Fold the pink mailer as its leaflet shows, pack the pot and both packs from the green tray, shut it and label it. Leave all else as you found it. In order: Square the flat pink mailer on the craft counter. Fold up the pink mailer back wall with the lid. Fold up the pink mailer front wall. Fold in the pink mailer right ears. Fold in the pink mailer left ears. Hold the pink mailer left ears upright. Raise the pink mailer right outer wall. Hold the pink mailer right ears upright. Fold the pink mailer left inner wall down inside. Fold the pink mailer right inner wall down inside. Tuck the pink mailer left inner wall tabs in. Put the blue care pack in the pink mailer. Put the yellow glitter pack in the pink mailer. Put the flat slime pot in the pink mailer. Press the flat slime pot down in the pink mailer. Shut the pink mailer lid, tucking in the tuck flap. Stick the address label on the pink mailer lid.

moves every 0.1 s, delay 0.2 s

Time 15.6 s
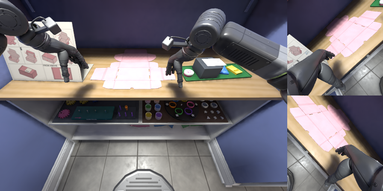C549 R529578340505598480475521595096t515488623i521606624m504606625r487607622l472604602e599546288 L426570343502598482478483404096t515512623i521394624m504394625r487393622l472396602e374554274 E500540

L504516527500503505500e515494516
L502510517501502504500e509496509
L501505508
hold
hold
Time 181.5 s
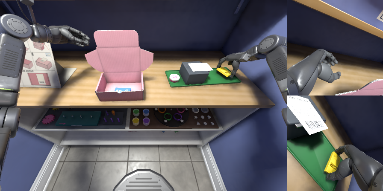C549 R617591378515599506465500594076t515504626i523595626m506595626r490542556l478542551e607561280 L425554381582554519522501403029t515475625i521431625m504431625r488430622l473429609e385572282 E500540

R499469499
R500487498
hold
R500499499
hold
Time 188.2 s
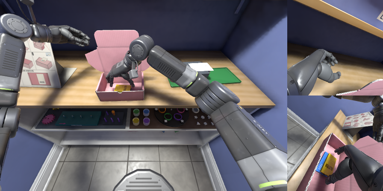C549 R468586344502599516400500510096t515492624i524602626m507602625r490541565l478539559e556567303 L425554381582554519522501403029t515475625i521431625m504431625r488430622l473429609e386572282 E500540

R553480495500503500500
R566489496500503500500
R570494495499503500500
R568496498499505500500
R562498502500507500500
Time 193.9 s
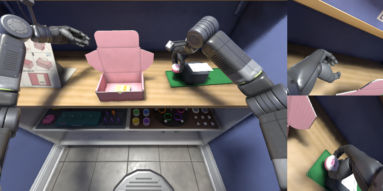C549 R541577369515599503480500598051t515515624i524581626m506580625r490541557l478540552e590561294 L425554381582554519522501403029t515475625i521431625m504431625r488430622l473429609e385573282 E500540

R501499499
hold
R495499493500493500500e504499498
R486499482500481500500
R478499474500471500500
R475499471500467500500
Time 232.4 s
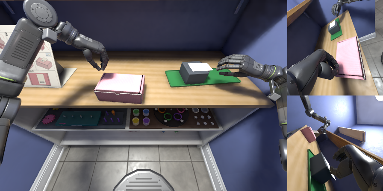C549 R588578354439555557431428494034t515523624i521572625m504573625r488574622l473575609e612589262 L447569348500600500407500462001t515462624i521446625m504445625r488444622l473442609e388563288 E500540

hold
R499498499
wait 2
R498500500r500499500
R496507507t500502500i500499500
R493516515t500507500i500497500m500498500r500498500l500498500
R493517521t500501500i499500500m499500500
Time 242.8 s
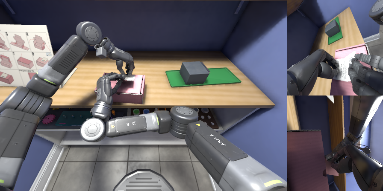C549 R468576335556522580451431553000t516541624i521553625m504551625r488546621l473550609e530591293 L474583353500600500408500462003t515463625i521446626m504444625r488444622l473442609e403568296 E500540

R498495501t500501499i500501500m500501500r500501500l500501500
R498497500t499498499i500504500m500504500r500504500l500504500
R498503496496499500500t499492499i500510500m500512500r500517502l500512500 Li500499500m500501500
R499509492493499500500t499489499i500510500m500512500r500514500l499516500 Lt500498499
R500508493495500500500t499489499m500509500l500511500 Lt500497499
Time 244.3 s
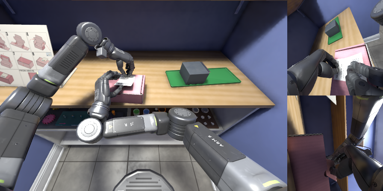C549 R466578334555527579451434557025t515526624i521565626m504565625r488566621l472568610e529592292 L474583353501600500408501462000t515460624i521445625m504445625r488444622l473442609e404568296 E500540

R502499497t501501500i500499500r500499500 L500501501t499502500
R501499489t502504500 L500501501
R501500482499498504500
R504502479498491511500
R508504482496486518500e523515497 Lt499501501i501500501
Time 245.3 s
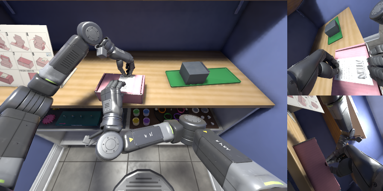C549 R470583322515547587463421549021t515529625i521564626m504565625r488565621l472568610e545602289 L474583354500600500407500462002t515462625i521445626m504445625r488444622l473442609e404568296 E500540

R510510487496482523500t500501500i500499500m500499501r500499500l500498500
R509512491497484520500 Lt499501500
R508514496497487516500t500505499i500496499m500496500r500497500l500496500
R505517504498493509500t501505499i500497499m500499499r500497500e527502491 Lm499497501
R503516508t500502500i500498500m500498500r500500501 L499502495t499502500i500499500r500499500l500499500
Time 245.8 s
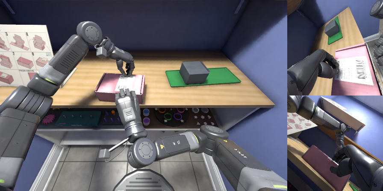C549 R472589317471550581480414546018t515530625i521563625m504564626r488564621l472566610e566609281 L474583354500600500407500462002t515462625i521445626m504445625r488444622l473442609e404568296 E500540

R501509506t501503499i500499500m500499500r500499500 L498502485m499496501
Rt501510497i500495499m500497499l500499500 L497503475t500503500i500498500m500496501r500498500l500498500
R501500501500500500500t502517494i500491497m500495498 L497503471m500496501l500499500
Rt501512496i500493498 L497503471t501503500i500498500m500496501r500498500l500498500
Rt499491503i500504501m500501501 L497503471t502504500l500499500
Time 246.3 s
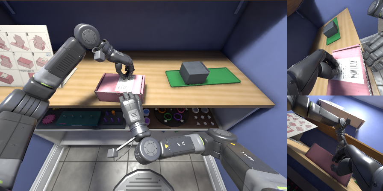C549 R473594319468550580481413546001t516542621i521556624m504560624r488561621l473563609e570610279 L473583346500600501407500462006t513463624i521443625m504441626r488443622l473440609e399570293 E500540

Ri500505502 L497503471t502505500i500498500m501497500r500498500l500498500e483503488
Rt499490503r499501501 L497503471l500499500
L497500476t500504500i500494500m501493500r500495500l500495500
L499493490i500493500m500493500r500495500l500495500
L501487506499502500500t500504500i500493500m500493500r500494500l500494500
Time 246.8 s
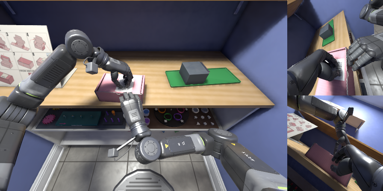C549 R473594319468550580481413546012t515533624i521560626m504560625r487560621l473563609e570610280 L472584333500600501407500462014t515468624i521440625m504438625r488440622l473437609e392572288 E500540

Rr500501501 L503486517500506500500t500504500i500495500m500497500r500495500l500495500
L503490522500510500500t500505500i500496500m500498500r500495500l500495500
L504494526500514500500t500505500i500496500m500498500r500495500l500495500
L504497529500516500500t500505500i500496500m500498500r500495500l500496500
L505498531500517500500t500505500i500496500m500496500r500495500l500496500
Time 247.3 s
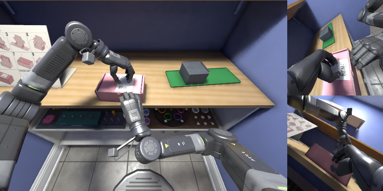C549 R473594319468550580481413546012t515533624i521560626m504561625r487561622l473563609e570610279 L472580341500600500403500475029t515475624i521431625m504430625r488431622l473429609e398568293 E500540

Rr500500499 L504500528500515500500i500496500l500496500
L503505521501510500500
L502509513501505500500
L501510506
L500509496
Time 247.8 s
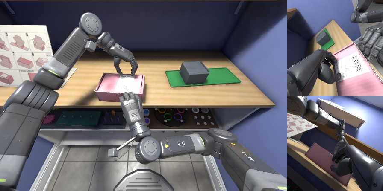C549 R473594319468550580481413546012t515533624i521560626m504561625r487561621l473563609e570610279 L474582354500600500400500496038t515479624i521426625m504427625r488426622l473424609e410565299 E500540

L498505480
L497503468
L496503462500500501500
L496503461t501501501m500499501e476509486
L496503462e477507486
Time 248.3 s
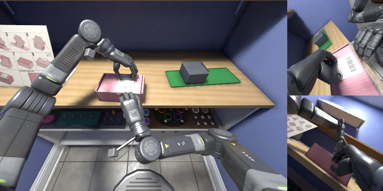C549 R473594319468550580481413546012t515533624i521560626m504561625r487561621l473563609e570610279 L473584345500600501400500496038t514479624i521426625m504427625r488426622l473424609e403570295 E500540

R506497498 L497498468
R519493494 L497486482m500499501
R530488492e528492496 L493476495500498498500i500501500l500501500
R535484493e533487497 L480473502502492493500
R534480499497498498500t500496500i500504500m500504500r500503500l500504500e535479501 L465478503504485489500t500499499m500502499r500501500
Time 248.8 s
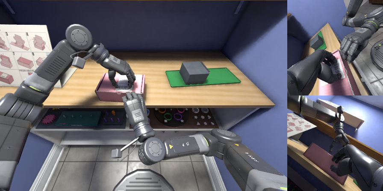C549 R479591317468550580481413547012t515533624i521560626m504561625r487561621l473563609e576608278 L471579333501600501400501496039t515480625i521426625m504426626r488426622l473424609e396570291 E500540

R531476507490494494500e539463508 L452483504505481486500
R529471514485490491500t500497500i500503500m500502500l500503500e543446512 L447486503506480484500i500501500
R527469517484489489500t500495500i500505500m500505500r500505500l500505500e543436510 L449489503506481484500t500499500
R526469519483489489500m500504500e540433504 L451490503506481485500
R526469519482489490500t500495500i500505500m500505500r500505500l500505500e535434497 L452489503505481485500r500501500l500501500
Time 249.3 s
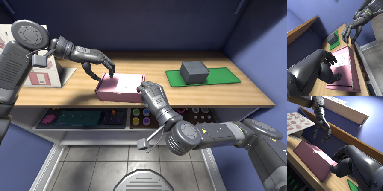C549 R495580321466567566466426558021t515529624i521565626m504565625r487565621l473567610e597587281 L448571336523596514410527467037t515479624i521428625m504428625r488427622l473424609e376573273 E500540

R527468521482489490500t500495500i500505500m500505500r500505500l500505500 L451489502506480485500t500494499i500503500m500502500
R524469519483490491500 L455490502505482486500t500498500i500501500m500501500
R514480510489494495500 L473494501503489491500t500494499i500503500m500502500
R505492502 L491498501501496497500t500503500i500499500m500499500
L501499500
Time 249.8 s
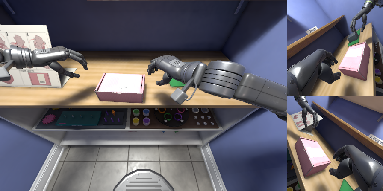C549 R507566330469586540446449567034t515523624i521572626m504572625r487572621l473574610e609560280 L427566338539587531432550446031t515475624i521430625m504429625r488428622l473425609e363573250 E500540

Lt500504501m500499500
hold
hold
L500499499
R500501498 L500500499
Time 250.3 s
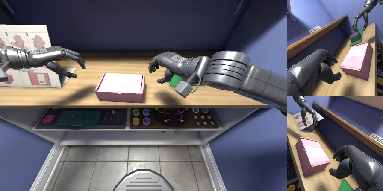C549 R507566330469587539446450567035t515522624i521572626m504572625r487572621l473574610e609560279 L427566338539587531432550446035t515478624i521429625m504428625r488428622l473425609e363572250 E500540

hold
hold
hold
hold
hold
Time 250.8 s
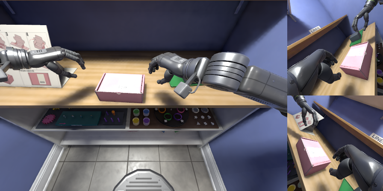C549 R506566330469587539446450568035t515522624i521572626m504572625r487572621l473574610e609560279 L427566338539587531432550446035t515478624i521429625m504428625r488428622l473425609e363572250 E500540

hold
hold
hold
hold
hold
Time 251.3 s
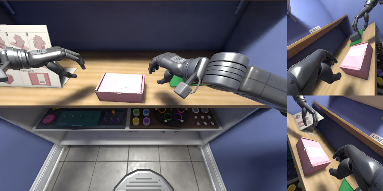C549 R506566330469587539446450568035t515522624i521572626m504572625r487572621l473574610e609560279 L427566338539587531432550446035t515478624i521429625m504428625r488428622l473425609e363572250 E500540

done
